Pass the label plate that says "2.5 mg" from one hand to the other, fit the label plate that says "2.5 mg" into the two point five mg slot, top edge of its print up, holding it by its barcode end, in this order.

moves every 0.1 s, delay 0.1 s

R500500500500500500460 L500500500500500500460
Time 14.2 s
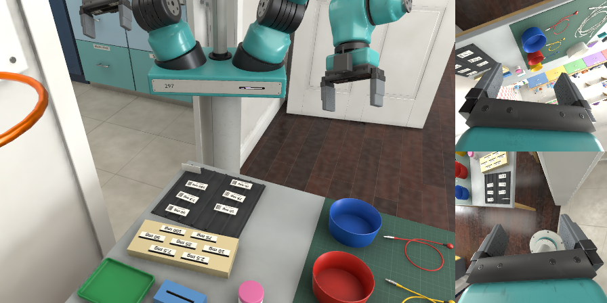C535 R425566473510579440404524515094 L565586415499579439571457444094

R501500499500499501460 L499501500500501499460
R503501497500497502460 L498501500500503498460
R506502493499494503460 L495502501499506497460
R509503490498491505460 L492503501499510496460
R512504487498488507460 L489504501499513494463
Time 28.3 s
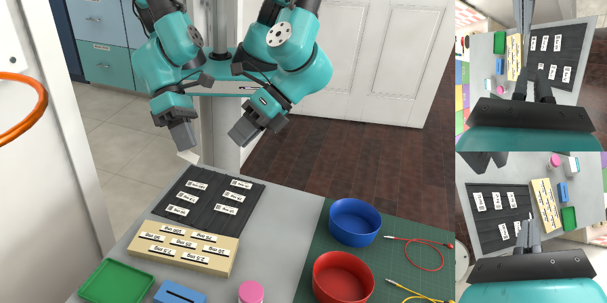C535 R479604401538570440464451421000 L507597401432569474534560572016

R502511466513497491500 L513499499
R502511466512497491500 L504499500
R503511465511496491500
R503511464511495492500
R503510465510495492500
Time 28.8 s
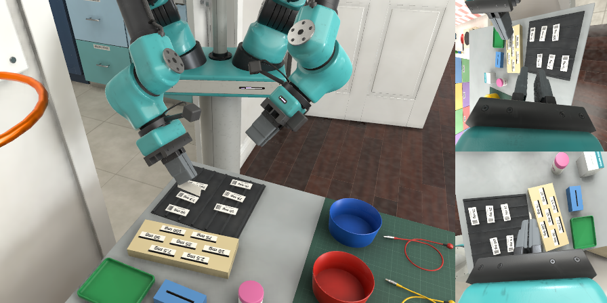C535 R481611380555575462463481409000 L513596401432569474534560572016

R502511465508495492500
R502511466506495493500
R503511468505495493500
R502512471503495494500
R502513477501496496500
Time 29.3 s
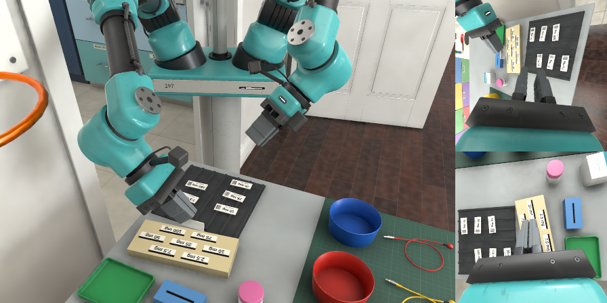C535 R483617361567571479472498404000 L513596401432569474534560572016

R501511484500498497500
R500509492
R500505496500500499500
hold
R500501500
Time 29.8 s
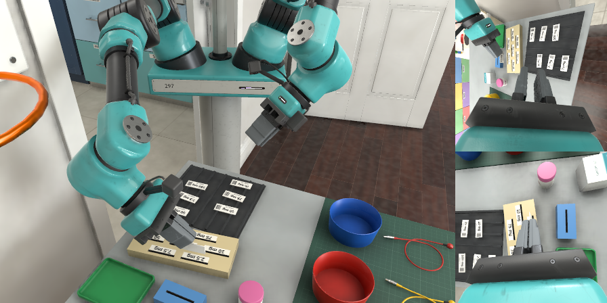C535 R483621355570569482475501403000 L513596401432569474534560572016

hold
R500500500
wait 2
R501503500
R501506499
R501509499500499499500
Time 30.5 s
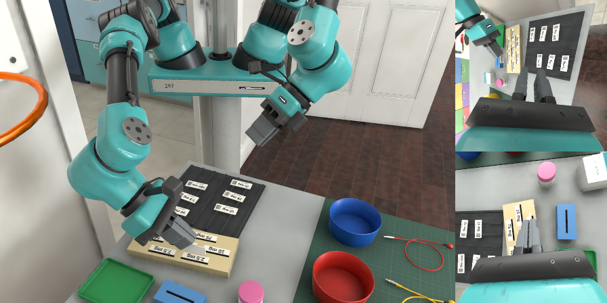C535 R484622355570569482475500403000 L513596401432569474534560572016

R501511499
R501509499
R500504500
R500502500
hold
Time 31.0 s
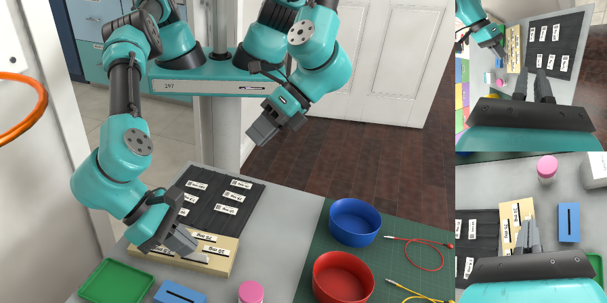C535 R484626355571568482475500403000 L513596401432569474534560572016

hold
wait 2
R500501500
hold
R500502501
R500502501
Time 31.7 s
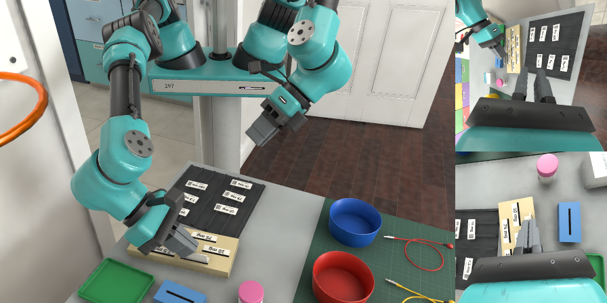C535 R484627355571568482475500403000 L513596401432569474534560572016

R499503500
R499503499
R500503500
R501503500
R500503500
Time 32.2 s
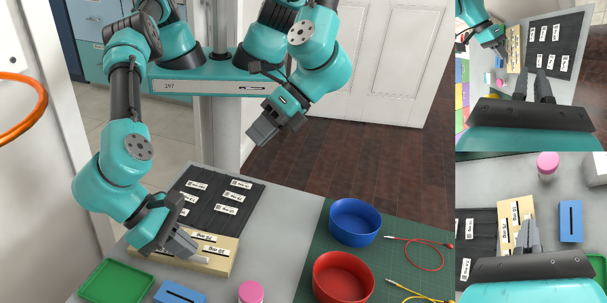C535 R484628355571568482475500403000 L513596401432569474534560572016

R500504500
R500503500
R500503500
R500503500
hold
hold
R500500500
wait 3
R500501500500500500515
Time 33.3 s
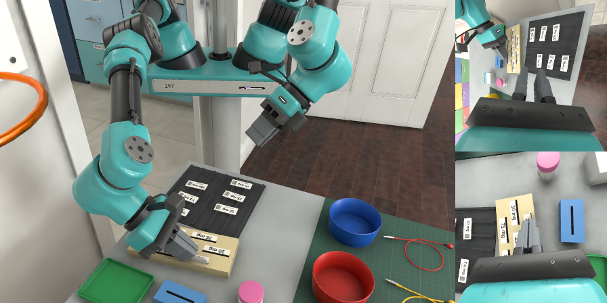C535 R484629355571568482475500403000 L513596401432569474534560572016

R500502500
hold
R500501500
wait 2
R500500500
R500499500
R499496501
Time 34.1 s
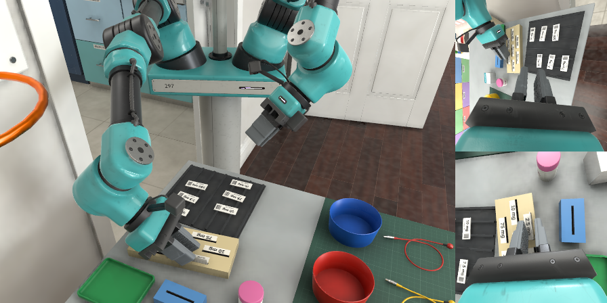C535 R484630355571568482475501403016 L513596401432569474534560572016

R498491502
R498486506
R499481515
R500478523
R503478528
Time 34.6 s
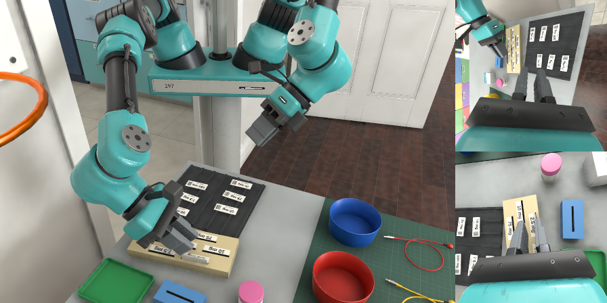C535 R483624359571568482475500403016 L513596401432569475534560572016

R505482528
R504487522
R502494513501499500500
R501498505
hold
